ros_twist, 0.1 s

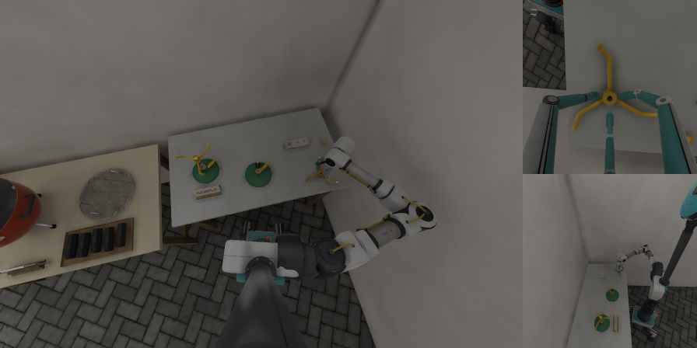R 489 -344 51, -1 0 -100, 99 -14 -1, 45, tips 0 -30 199, 25 14 199, -25 14 199. Base. Camera 77 -6 1029, 36 3 -93, 6 -100 -1

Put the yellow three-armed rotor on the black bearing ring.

twist: {linear: {x: 0.001, y: -0.006, z: -0.053}, angular: {x: 0.00, y: 0.00, z: 0.00}}
gripper: {position: 0.047}
thumb: {thumb_x: 0.000, thumb_y: -0.016, thumb_z: 0.008}
index: {index_x: 0.033, index_y: 0.010, index_z: 0.008}
middle: {middle_x: -0.020, middle_y: 0.008, middle_z: 0.008}
cmd_vel: {linear: {x: 0.000, y: 0.000}, angular: {z: 0.00}}
